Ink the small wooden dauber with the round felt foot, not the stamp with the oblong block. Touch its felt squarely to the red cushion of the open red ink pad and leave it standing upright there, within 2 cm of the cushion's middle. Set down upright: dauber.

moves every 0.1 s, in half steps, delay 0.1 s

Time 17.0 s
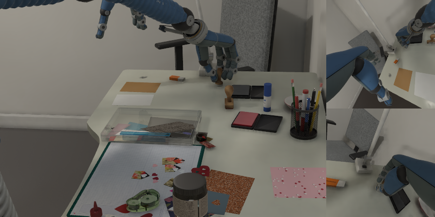C524 R547680733514599508575484565007t527557698i537591700m507590700r478589694e443569636 L458636748500600500418500442154t526517696i537333699m507332700r478331694e360485709

Rt499499500i500495500m500500499
Rt499501500i500501500m500498499r500497500
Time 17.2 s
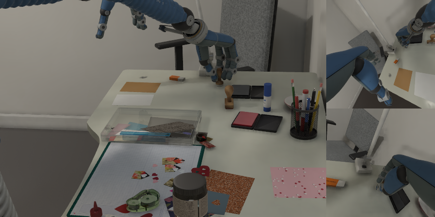C524 R547679733514599508575484564004t527559698i537588700m507588700r478586694e443569636 L458636748500600500418500442154t526517696i537333699m507332700r478331694e360485709

Rt500505499i500500499
Ri500500499
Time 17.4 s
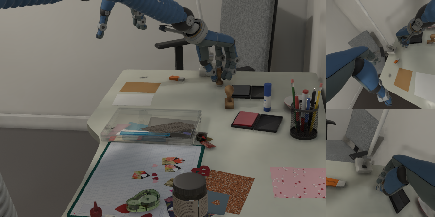C524 R547680733514599508575484564004t527558698i537586700m507589700r478584694e443569636 L458636748500600500418500442154t526517696i537333699m507332700r478331694e360485709

Rm500497499r500499500
R495490489i500499500
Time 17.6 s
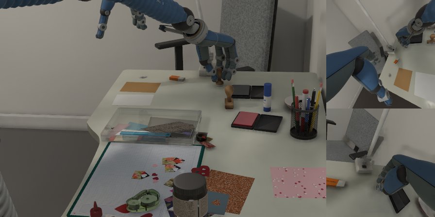C524 R547680733514599508575485564002t527560698i537587699m507589700r478583694e443569636 L458636748500600500418500442154t526517696i537333699m507332700r478331694e360485709

R494488487
hold
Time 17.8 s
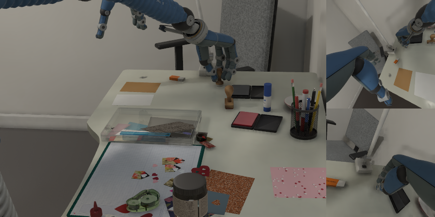C524 R547680733514599508575485564001t527560698i537586699m507588700r478583694e443569636 L458636748500600500418500442154t526517696i537333699m507332700r478331694e360485709

R493492490
L494502496
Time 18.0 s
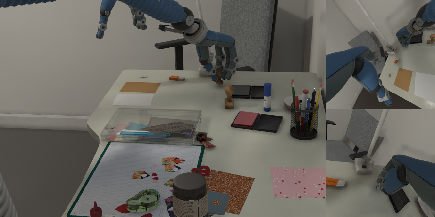C524 R546679733514599508575484564001t527560698i537586699m507588700r478582694e443567636 L458636748500600500418500442154t526517696i537333699m507332700r478331694e360485709

hold
hold
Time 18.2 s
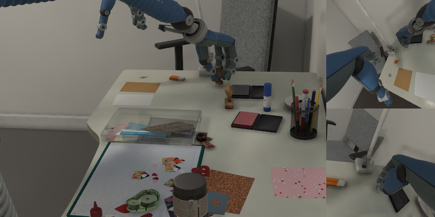C524 R546679732514599508575484564001t527560698i537586699m507588700r478582694e443566636 L458636748500600500418500442154t526517696i537333699m507332700r478331694e360485709

hold
R498480492
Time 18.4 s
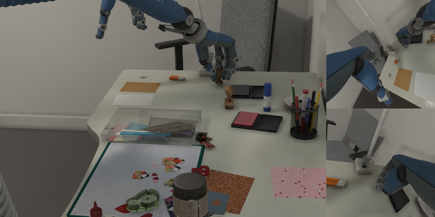C524 R546679732514599508575484564001t527560698i537586699m507588700r478582694e443566636 L458636748500600500418500442154t526517696i537333699m507332700r478331694e360485710

R503464487500502500500
R511444477500506500500
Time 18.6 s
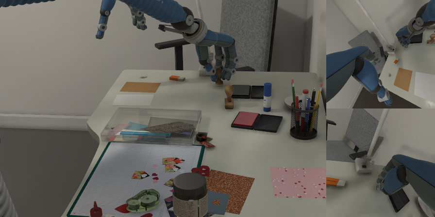C524 R546679732514599508575484564001t527560698i537586699m507588700r478582694e443566636 L458636748500600500418500442154t526517696i537333699m507332700r478331694e359485710

R520432463500510500500
R532430439500516500500
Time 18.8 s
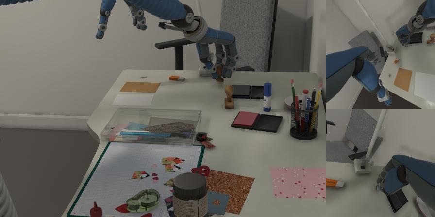C524 R547676732514599508575484564001t527560698i537586699m507588700r478582694e443562637 L458636748500600500418500442154t526517696i537333699m507332700r478331694e359485710

R545430415500520500500
R550440395498524501500
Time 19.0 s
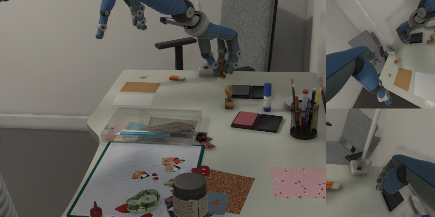C524 R549670729515599508577484561001t527560698i537586699m507588700r478582694e443556637 L458636748500600500418500442154t526517696i537333699m507332700r478331694e360485710

R553448382498526501500 L494500496
R549460373497528504500
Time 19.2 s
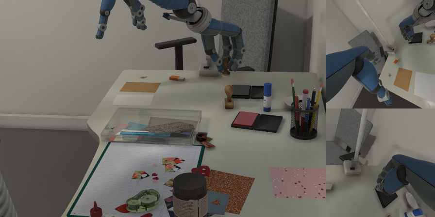C524 R553665721515599508581483556001t527560698i537586699m507588700r478582694e443549636 L458636748500600500418500442154t526517696i537333699m507332700r478331694e360485710

R546470368498528501500
R540478364498528501500t498504499
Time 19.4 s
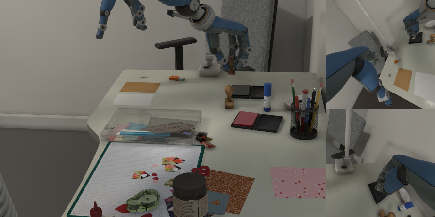C524 R557662712516599507585483550001t527560698i537586699m507588700r478582694e443543635 L458636748500600500418500442154t526517696i537333699m507332700r478331694e359485710

R533486363498528501500
R526492360496528502500
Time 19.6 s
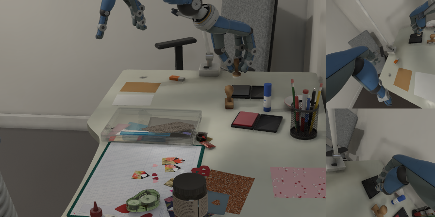C524 R561661702516599506588483544001t527560698i537586699m507588700r478582694e443538634 L457636748500600500418500442154t526517696i537333699m507332700r478331694e359485710

R519498359496528502500
R512504358496528502500
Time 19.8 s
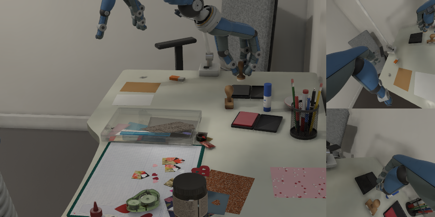C524 R563660692516599505591483537001t527560698i537586699m506588700r478582694e443535632 L457636748500600500418500442154t526517696i537333699m507332700r478331694e359485710

R506510359496528502500
R500518360496526502500
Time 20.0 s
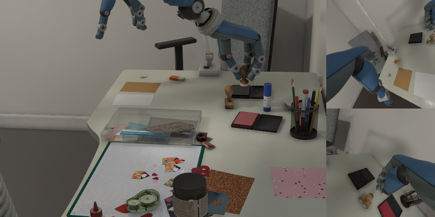C524 R564660681516599504594483530001t527560698i537586699m506588700r478582694e443531631 L458636748500600500418500442154t526517696i537333699m507332700r478331694e359485710

R493528365496520502500
R488538381
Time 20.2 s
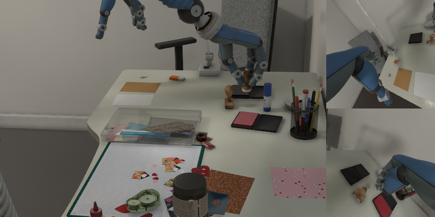C524 R565661670516599503596483524001t527560698i537586699m506588700r478582694e443529630 L458636748500600500418500442154t526517696i537333699m507332700r478331694e359485710

R486542400
R486544431496504502500
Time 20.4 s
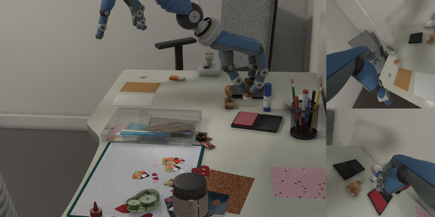C524 R564664660517599502597483519001t527560698i537586699m506588700r478582694e445527628 L458636748500600500418500442154t526517696i537333699m507332700r478331694e359485710

R489542456
R491528478
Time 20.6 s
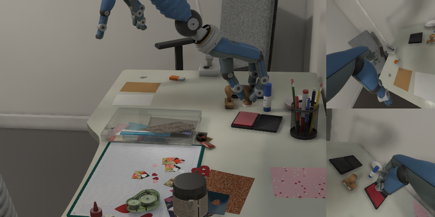C524 R563668654517599501597483519001t527560698i537586699m506588700r478582694e448527625 L458636748500600500418500442154t526517696i537333699m507332700r478331694e359485710

hold
hold
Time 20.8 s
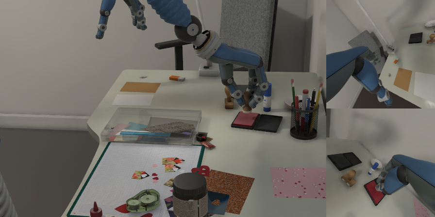C524 R563671651516599501597484518001t527560698i537586699m506588700r478582694e449529625 L458636748500600500418500442154t526517696i537333699m507332700r478331694e359485710

R496496497
hold
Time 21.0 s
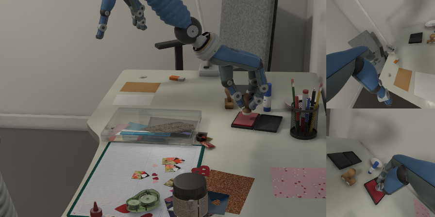C524 R562672651516599500597484518001t527560698i537586699m506588700r478582694e449529625 L458636748500600500418500442154t526517696i537333699m507332700r478331694e359485710

hold
hold
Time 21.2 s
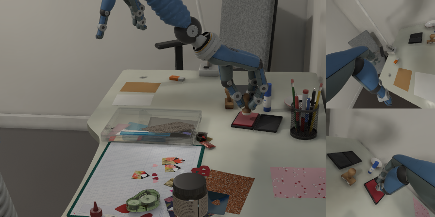C524 R562672651516599500597484518001t527560698i537586699m506588700r478582694e449529625 L458636748500600500418500442154t526517696i537333699m507332700r478331694e359485710

hold
R498496501
R497496504
hold
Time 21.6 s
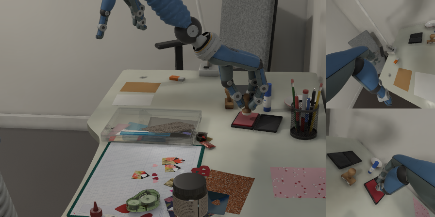C524 R562672651516599500597484518001t527560698i537586699m506588700r478582694e449529625 L458636748500600500418500442154t526517696i537333699m507332700r478331694e359485710

hold
hold
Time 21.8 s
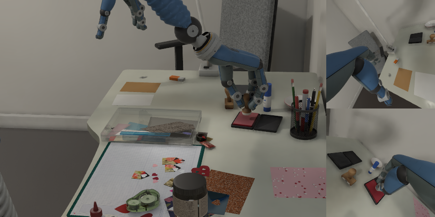C524 R562672651516599500597485518001t527560698i537586699m506588700r478582694e448529626 L458636748500600500418500442154t526517696i537333699m507332700r478331694e359485710

hold
R499502498
R499508498
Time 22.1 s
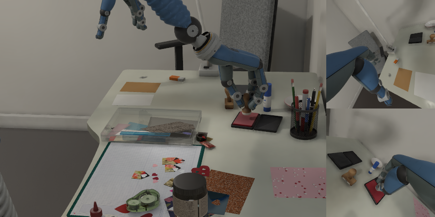C524 R562672652516599500597484518001t527560698i537586699m506588700r478582694e448529626 L458636748500600500418500442154t526517696i537333699m507332700r478331694e359485710

R499512498
R499514498502498499500
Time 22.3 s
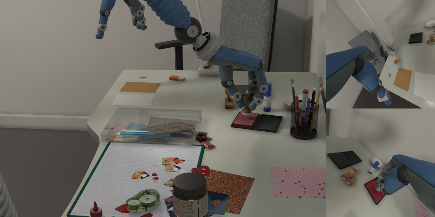C524 R563673651516599500597485518001t527560698i537586699m506588700r478582694e448530626 L458636748500600500418500442154t526517696i537333699m507332700r478331694e359485710

R499512498 L493500499
R497510499
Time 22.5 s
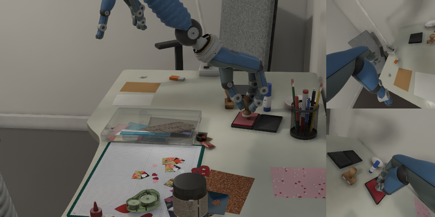C524 R563674652516599500597485518001t527560698i537586699m506588700r478582694e449531626 L458636748500600500418500442154t526517696i537333699m507332700r478331694e359485710

R497508499
R497504499
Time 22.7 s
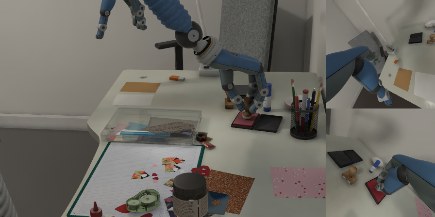C524 R563675651516599500597484519001t527560698i537586699m506588700r478582694e450532625 L458636748500600500418500442154t526517696i537333699m507332700r478331694e359485710

hold
hold
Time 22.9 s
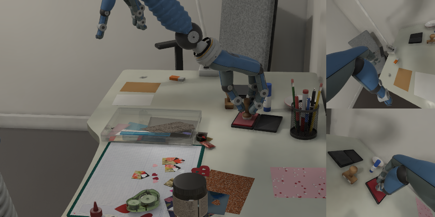C524 R563676651516599501597484519001t527560698i537586699m506588700r478582694e450532625 L458636748500600500418500442154t526517696i537333699m507332700r478331694e359485710

hold
R495502498
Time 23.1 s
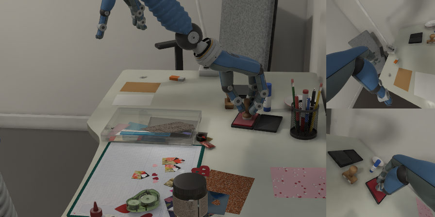C524 R563676651516599501597484519001t527560698i537586699m506588700r478582694e450533625 L458636748500600500418500442154t526517696i537333699m507332700r478331694e359485710

R495506498
hold
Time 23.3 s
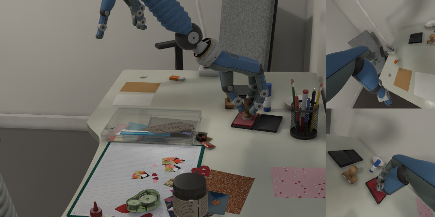C524 R563676651516599501597484519001t527561698i537586699m506588700r478582694e450533625 L458636748500600500418500442154t526517696i537333699m507332700r478331694e359485710

hold
hold
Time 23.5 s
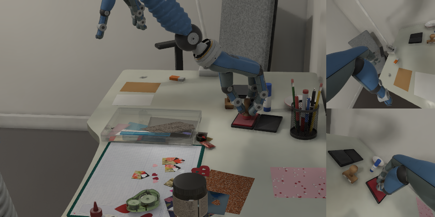C524 R563677651516599501597484519000t527561698i537586699m506589700r478582694e451533625 L458636748500600500418500442154t526517696i537333699m507332700r478331694e359485710

hold
R497500499t498502499
Rt499501500m500499500
Rt500499500i500501500m500501500r500501500
Rt500498500i500503500m500502500r500503500
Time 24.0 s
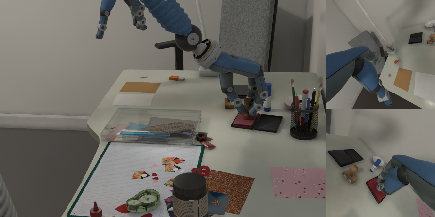C524 R563677651516599501597484519001t527561698i537586699m506589700r478582694e451533625 L458636748500600500418500442154t526517696i537333699m507332700r478331694e359485710

Rt500497500i500504500m500503500r500504500
Rt500496500i500505500m500504500r500505500
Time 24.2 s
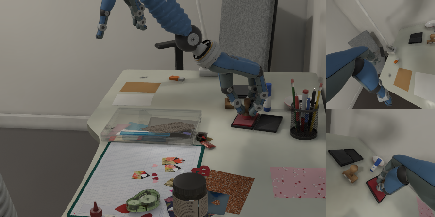C524 R563678651516599501597484519003t527560698i537587699m506590701r478584694e451534625 L458636748500600500418500442154t526517696i537333699m507332700r478331694e359485710

Rt500488500i500512501m500512499r500518500
Rt500485500i500516501m501513499r500516500
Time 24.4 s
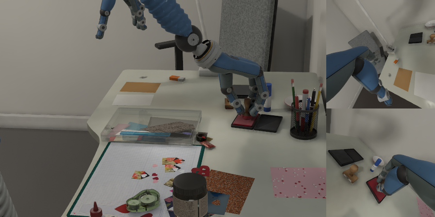C524 R563678651516599501597484519008t527557698i537590699m506592701r478587694e451534625 L458636748500600500418500442154t526517696i537333699m507332700r478331694e359485710

Rm501511500r500511499
Rr500508500
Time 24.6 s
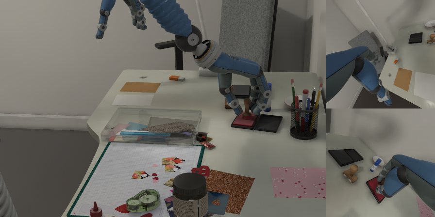C524 R563678651516599501597484519027t527548698i537600699m507601700r478600694e451534625 L458636748500600500418500442154t526517696i537333699m507332700r478331694e359485710

Ri500502500m500502500
hold
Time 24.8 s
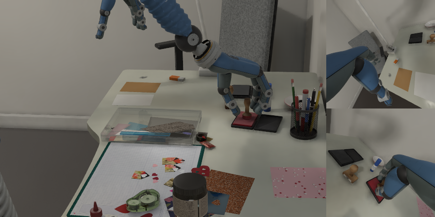C524 R563678651516599501597484519037t527543698i537606700m507606700r478604693e451534625 L458636748500600500418500442154t526517696i537333699m507332700r478331694e359485710

R497494499t500498500i500503500m500503500r500504500
R497484499t500491500i500510500m500509500r500509500
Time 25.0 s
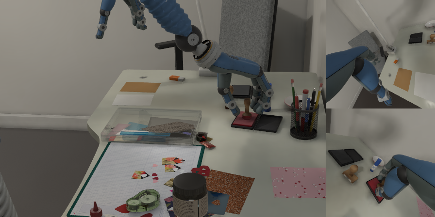C524 R563678651516599501597484519038t527543698i537606700m507607700r478607694e451534625 L458636748500600500418500442154t526517696i537333699m507332700r478331694e359485710

R496470500t500497500i500504500m500503500r500503500
R495450498t500491500i500509500m500509500r500508500
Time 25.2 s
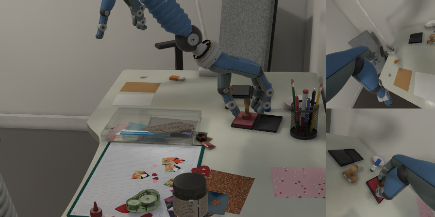C524 R563678651516599501597484519045t527540698i537610700m507610700r478611694e451533625 L458636748500600500418500442154t526517696i537333699m507332700r478331694e359485710

R492432497t500497500i500502500m500503500r500503500
R488412495t500491500i500508500m500508500r500508500
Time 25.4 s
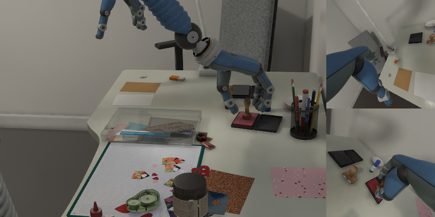C524 R562675651516599501597484519051t527537698i537614700m507613700r478614694e450531625 L458636748500600500418500442154t526517696i537333699m507332700r478331694e359485710

R479400490498500501500
R468394485r500504500
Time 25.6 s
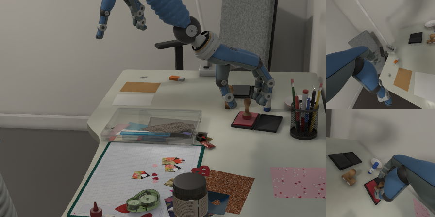C524 R562669651517599501597484519059t526532698i537617700m507618700r478618694e448526624 L458636748500600500418500442154t526517696i537333699m507332700r478331694e359485710

R456396479
R453416477
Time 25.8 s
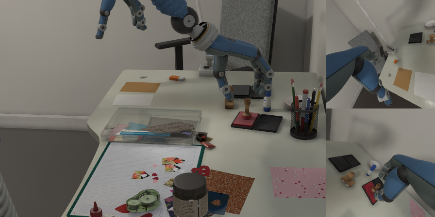C524 R560661650517599501597483519067t526528698i537622700m507621700r478622694e446519623 L458636748499600500418499442154t526517696i537333699m507332700r478331694e360485710

R454438478
R465466484
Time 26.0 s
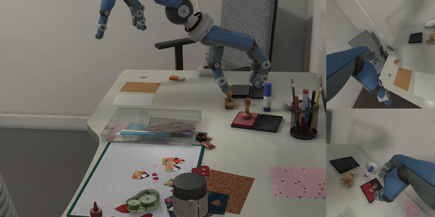C524 R556654648518598501597483519068t526528698i537622700m507621700r478622694e442511622 L457636748499600500418499442154t526517696i537333699m507332700r478331694e360485710

hold
hold
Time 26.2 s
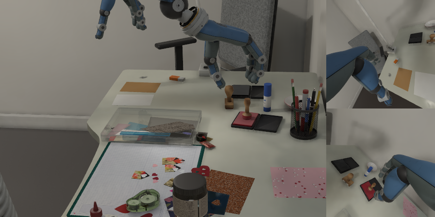C524 R553650647517598501597483519068t526528698i537622700m507621700r478622694e440507621 L457636748500600500418500442154t526517696i537333699m507332700r478331694e360485710

hold
hold
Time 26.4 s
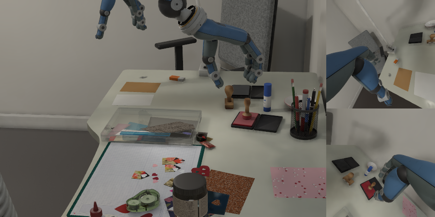C524 R552650647517599500597483519068t526528698i537622700m507621700r478622694e440506621 L457636748500600500418500442154t526517696i537333699m507332700r478331694e360486710

hold
hold
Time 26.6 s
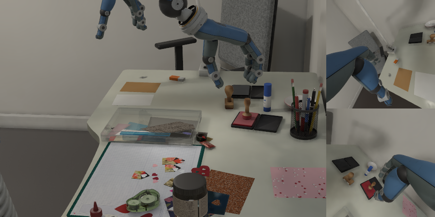C524 R552650646516599500597484519068t526528698i537622700m507621700r478622694e440506621 L458636748500600500418500442154t526517696i537333699m507332700r478331694e360486710

R497494499
hold
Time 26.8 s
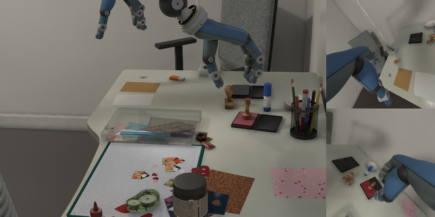C524 R552650646516599500597484519068t526528698i537622700m507621700r478622694e440506621 L458636748500600500418500442154t526517696i537333699m507332700r478331694e359485710

R499494498
hold
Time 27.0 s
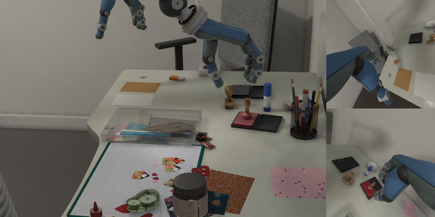C524 R552650646516599500597484519068t526528698i537622700m507621700r478622694e440506621 L458636748500600500418500442154t526517696i537333699m507332700r478331694e359485710

R497494499
hold
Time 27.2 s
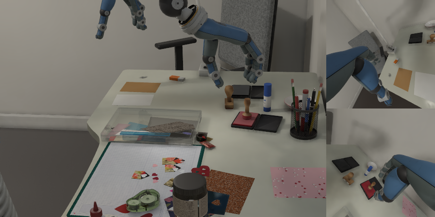C524 R552650646516599500597484519068t526528698i537622700m507621700r478622694e440506621 L458636748500600500418500442154t526517696i537333699m507332700r478331694e359485710

hold
hold
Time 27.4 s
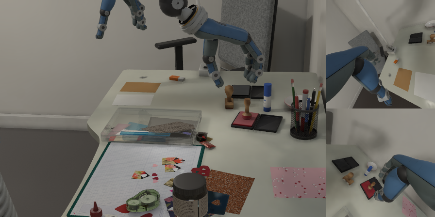C524 R552650646516599500597484519068t526528698i537622700m507621700r478622694e440506620 L458636748500600500418500442154t526517696i537333699m507332700r478331694e359485710

hold
hold
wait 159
done
